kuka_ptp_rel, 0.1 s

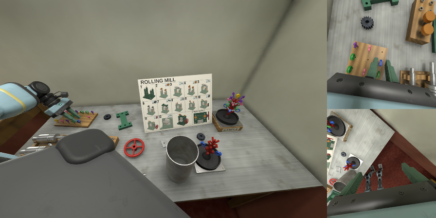R joints 138 37 -82 77 -76 115 -136, 535 -257 384, 0 0 -100, 0 -100 0, 110. L joints 129 109 -114 64 117 -85 -106, 230 726 62, 25 -39 -89, -85 -53 -1, 21. Torso joints 426. Base. Head 36 41. Camera 171 50 524, 61 44 -66, 59 -81 0

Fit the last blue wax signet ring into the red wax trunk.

L: PTP_REL {A1 0.18, A2 -0.19, A3 -1.26, A4 -0.30, A5 0.59, A6 0.80, A7 -0.55}
